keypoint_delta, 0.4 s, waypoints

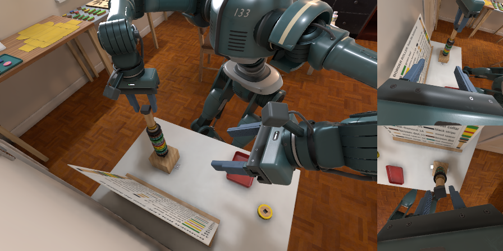R -159 380 372, 0 100 1, -100 0 8, 43. L 50 319 188, -70 61 37, 47 1 88, 74. Base. Camera 728, -7 79 61, 100 8 0

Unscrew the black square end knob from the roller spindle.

R500499500486501466512500533 B500500500
